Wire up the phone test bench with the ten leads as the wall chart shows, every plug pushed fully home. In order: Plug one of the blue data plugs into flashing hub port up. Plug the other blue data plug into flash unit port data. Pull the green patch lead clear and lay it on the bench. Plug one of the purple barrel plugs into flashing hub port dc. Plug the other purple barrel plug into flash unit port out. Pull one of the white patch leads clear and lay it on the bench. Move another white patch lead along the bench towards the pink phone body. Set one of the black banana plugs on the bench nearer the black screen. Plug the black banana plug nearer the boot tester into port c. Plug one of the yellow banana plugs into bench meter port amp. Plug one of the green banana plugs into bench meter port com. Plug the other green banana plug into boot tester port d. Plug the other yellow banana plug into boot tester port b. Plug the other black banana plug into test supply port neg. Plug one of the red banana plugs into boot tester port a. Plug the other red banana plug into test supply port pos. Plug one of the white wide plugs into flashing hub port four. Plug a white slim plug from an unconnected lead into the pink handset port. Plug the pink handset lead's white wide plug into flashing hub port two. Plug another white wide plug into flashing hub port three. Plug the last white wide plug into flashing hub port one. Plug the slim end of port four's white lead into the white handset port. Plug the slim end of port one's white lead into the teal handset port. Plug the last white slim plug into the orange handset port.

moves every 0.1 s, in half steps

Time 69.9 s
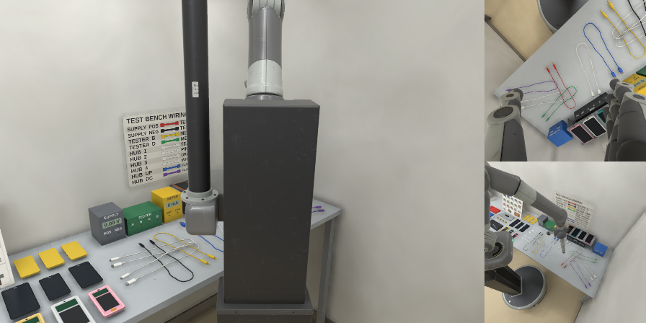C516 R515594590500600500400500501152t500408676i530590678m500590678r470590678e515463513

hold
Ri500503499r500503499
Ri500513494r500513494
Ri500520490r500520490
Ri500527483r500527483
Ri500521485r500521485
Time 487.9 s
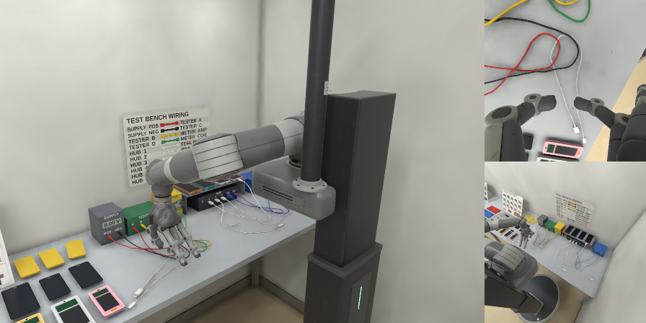C516 R432659511499600499582500443028t500473658i530625657m500525660r470624657e485552439

R462514399501458498500e541512463
R462518401501460498500e537518468
R466518409501464498500e526518480
R471516420501472498500e521514485
R478512441500482500500e508500494
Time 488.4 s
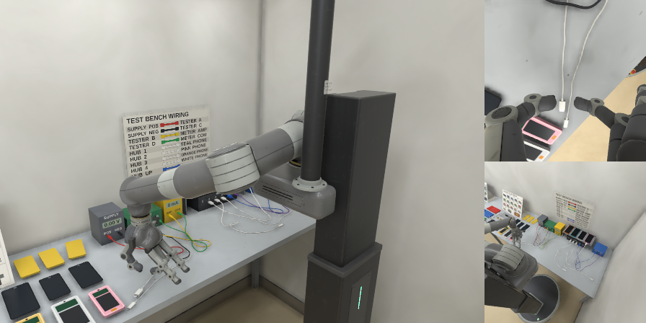C516 R423663486502600501596498472028t500473658i530625657m500525660r470624657e494556431

R485510461500490500500e501482498
R491504479
hold
R500496500498500501500
hold
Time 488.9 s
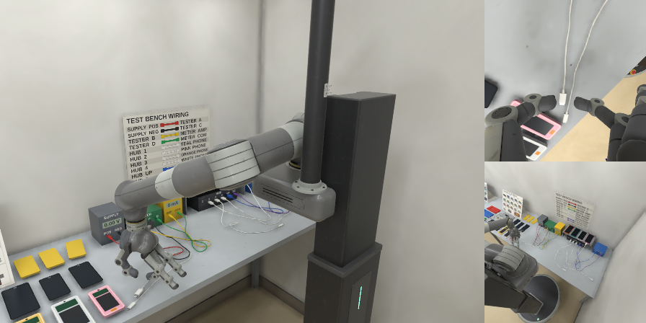C516 R421664482502600500597498475028t500473658i530625657m500525660r470624657e494553431

hold
R499512502t500504500m500496500
R498524501t500505500m500495500
R498536501m500495500
R499544502t500503500m500496500
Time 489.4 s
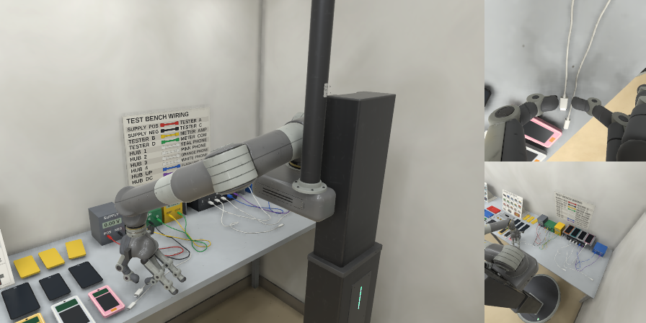C516 R421670483502600500597498475019t500477658i530625657m500520660r470624657e493556432

R501540502t500503500
R499528502t500500499i500499501m500497499r500499501
R500514500t500502500i500501500m500499500r500500499
Rt500500499i500499501m500498500r500499500
Rt500502499i500496503m500495499r500496503
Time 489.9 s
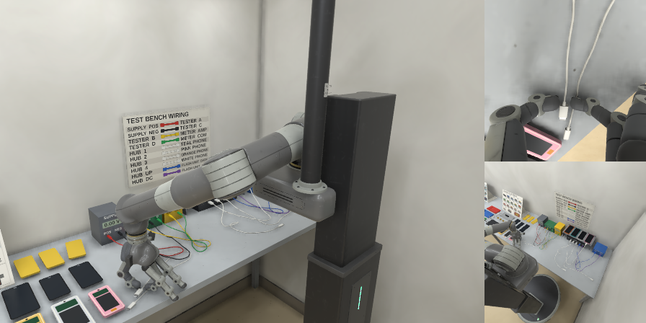C516 R421675483502600500597498475015t500479657i530623658m500518659r470623658e491560433

Rt500503498i500492507m500492498r500493505
Rt500502499i500491507m500495499r500492506
Rt500504501i500507494m500504502r500505497
hold
Rt500503501
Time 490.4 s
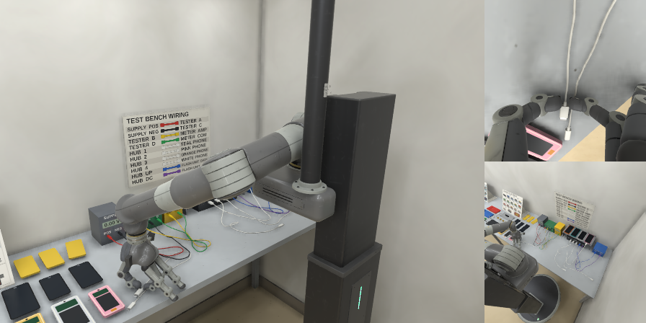C516 R421675483502600500597498475009t500483657i530623658m500515658r470624658e491560433

R502502499t500504501
hold
R502502499t500504500
Rt500504500
hold
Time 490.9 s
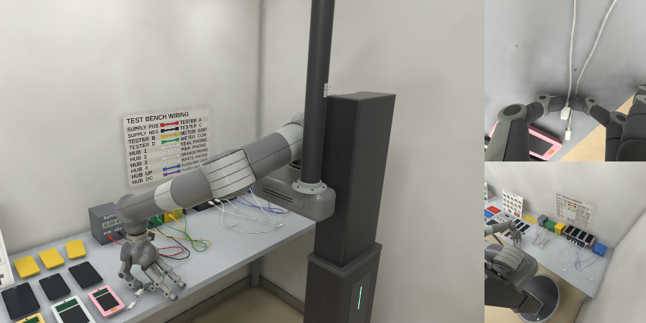C516 R421675483501600500597499475004t500488658i530625657m500516658r470623658e491560433

Rt500503500
Rt500503500
Rt500503500
Rt500503500
Rt500503500
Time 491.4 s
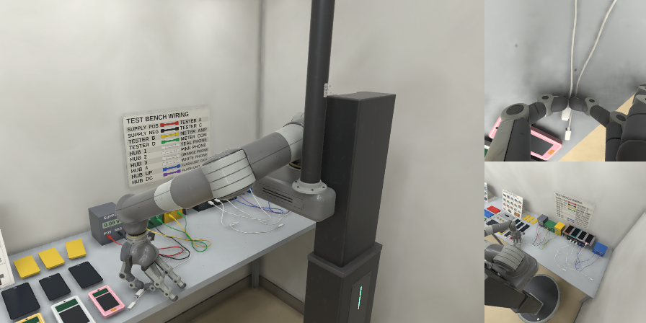C516 R421675483502600500597498475000t500492657i530625657m500516658r470623658e491560433

Rt500503500
Rt500499500i500499500m500500501r500501499
Rt500501499i500497503m500496500r500498502
Rt500502498i500493506m500494499r500493505
Ri500492506r500491507
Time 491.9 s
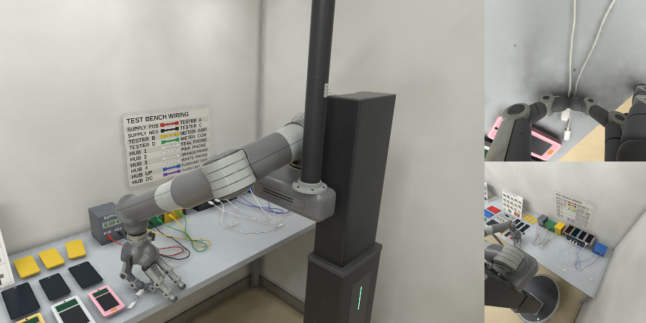C516 R421675483502600500597498475000t500493657i530620661m500514658r470617664e492560433

Rt500503498i500492506r500491507
Ri500492506r500496503
Ri500492506m500495498r500498501
hold
R498496499i500492505
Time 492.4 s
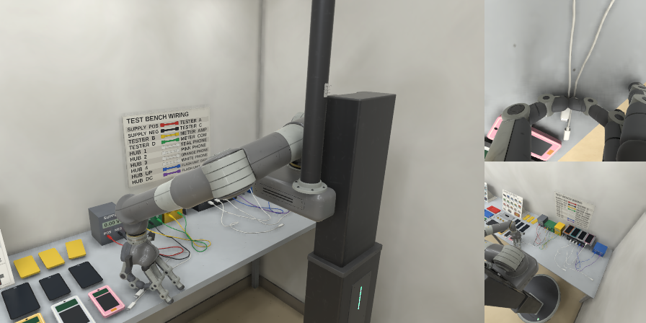C516 R421675483502600500597498475000t500493657i530615665m500514658r470605672e491560433

R498488499i500492505r500502498
R498478499i500492505
R500472500i500492505m500496499
R502468501t500502499i500492505m500497500
R502468501i500492504m500497499r500506496
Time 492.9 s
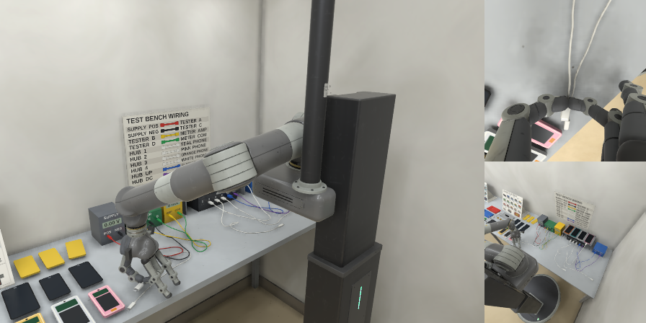C516 R421668483502600500597498475000t500493658i530602673m500513659r470602674e492555432

R500472500t500503498r500507496
R500480500i500496502m500497499
R500490500i500496502
Rm500496499r500503498
hold
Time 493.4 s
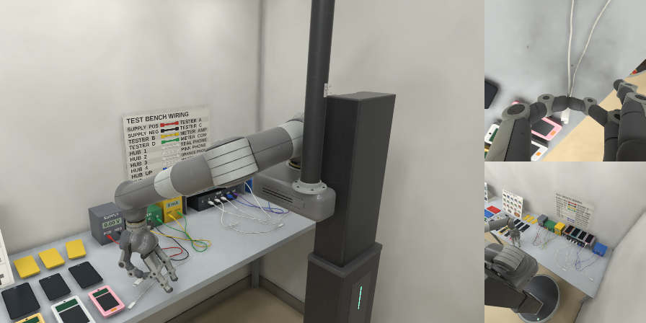C516 R421665483501600500597499475000t500493658i530596676m500513659r470607671e493552432

R500500500t500504498m500496498
R500496500t500505497i500501499m500494497
R501484498t500508496i500502499m500490495r500503498
R502468494t500508495i500501499m500488494
R503444490t500509494r500502499
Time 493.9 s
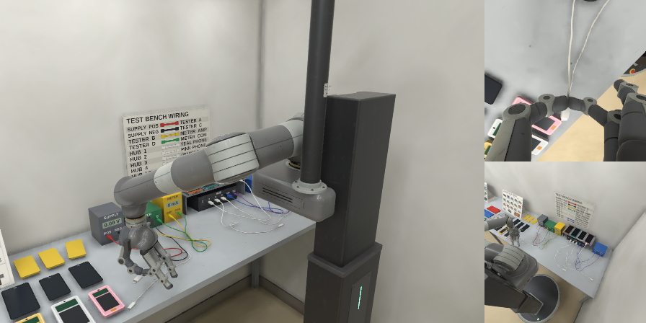C516 R421660482502600500597498475000t500494658i530596675m500513659r470608671e493550431

R501422488500502500500i500499501m500487493e506418502
R502410486500506500500t500509494e503390511
R502408486501510498500i500499501m500486492e509392515
R504408486501514498500t500510493e516402517
R504406486500516500500i500499500m500484491e519402522
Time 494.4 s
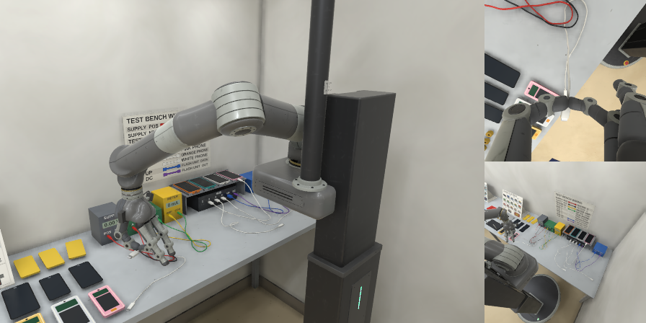C516 R422634478501600499594499467000t500494658i530595676m500513659r470608670e496523434

R506406491501516498500e522402528
R507406498501516498500e523408531
R508406502500516500500e526412536
R511406507500516500500r500499500e528412542
R513408512501518498500e530410553
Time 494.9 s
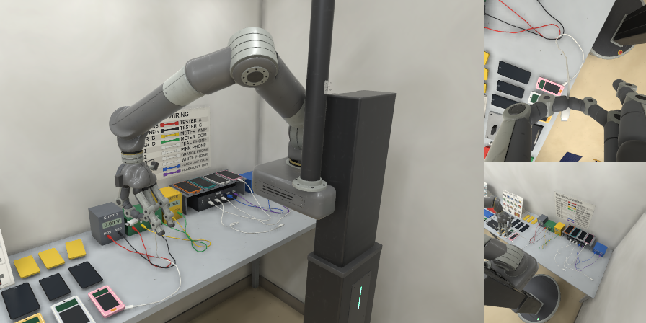C516 R424608478501600499588499452000t500494658i530594676m500513659r470607671e504497443

R515408514501518498500r500498501e531410564
R520410520501516498500r500495503e535412571
R526414527501516498500e540416578
R532420535501516498500e542420583
R539426541501516498500e548426587
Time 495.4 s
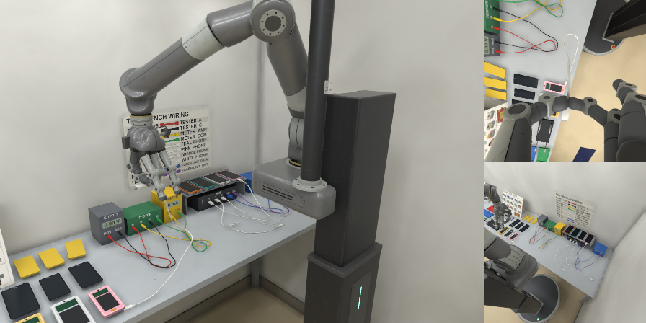C516 R431584485501600499579498439000t500494658i530595676m500513659r470602673e515472464

R542436544501514498500r500498501e550438585
R540444544501512498500e549450583
R533458533501508498500e538464568
R523474524502506499500r500498501e525476548
R510488511
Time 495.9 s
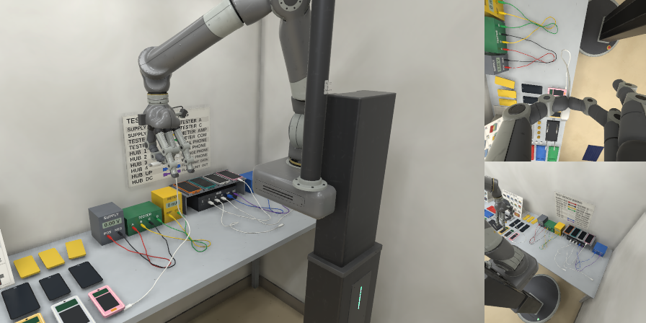C516 R440572495501600499573499432000t500494658i530595676m500513659r470600674e527459485

hold
Rr500499500
Rr500499500
Rr500498500
Rr500497501
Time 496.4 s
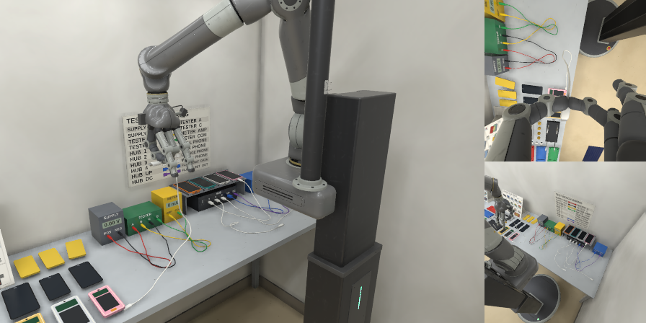C516 R440572495501600500573499432000t500494658i530595676m500513659r470598675e527459485

hold
hold
hold
hold
hold
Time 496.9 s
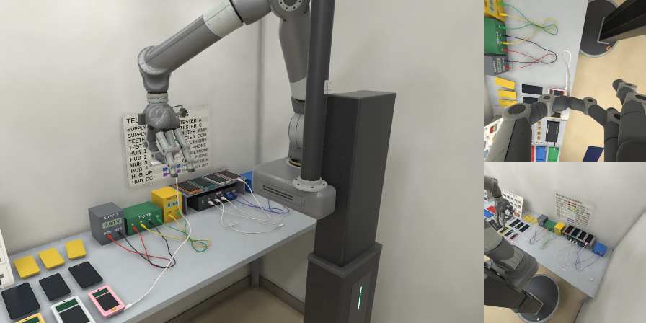C516 R440572495502600500573499432000t500494658i530595676m500513659r470596676e527459485

hold
hold
R513498512498502499500e512492524
R526496525498504499500m500485492r500499501e525484548
R544490545499510502500e540478568
R558488556499516502500t500509494m500486493e556476581
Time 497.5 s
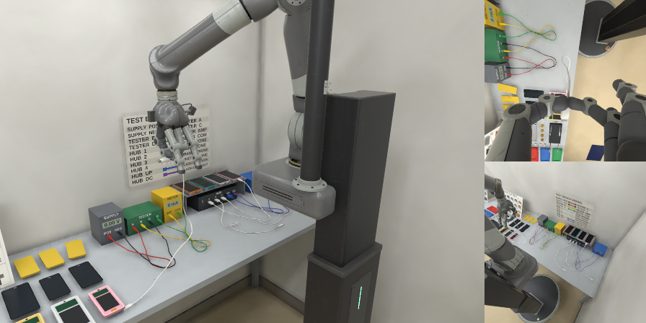C516 R447571502501600499569499428000t500494658i530595676m500513659r470595676e532456494

R571488568498522499500e568480590
R574488573498524499500
R554490553500518500500
R530496528501510498500
R516500517501506498500
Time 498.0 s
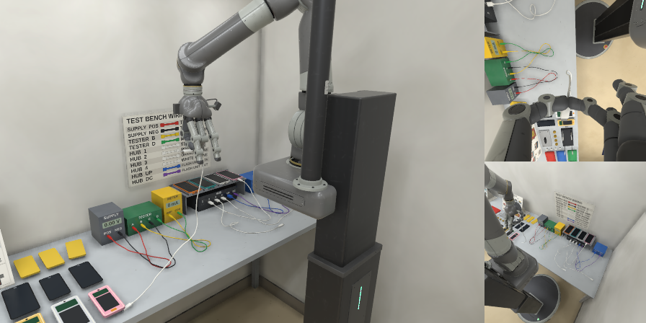C516 R462569516500600497557498418000t500494658i530595676m500513660r470595677e548453513

R514500518501506498500e513500499
R519496522501506498500e512498493
R521496522501508498500e516498496
R518498519500506500500e517500498
R516500519500506500500m500487493e517500498
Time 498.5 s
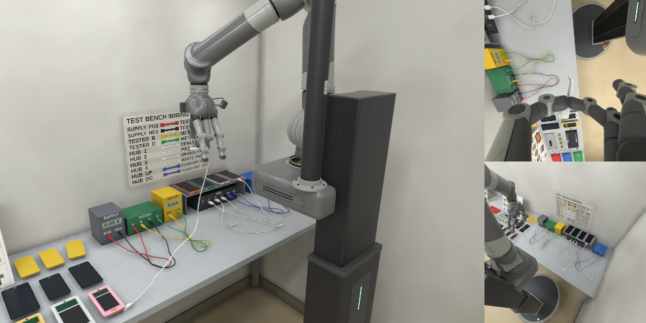C516 R467568521500600497551498414000t500494658i530595676m500513660r470595677e553453514

R523500524500508500500e517500498
R531504539500512500500e524500496
R540506554500516500500e527500492
R544508561498518499500e525500490
R545514572498520499500e515500489
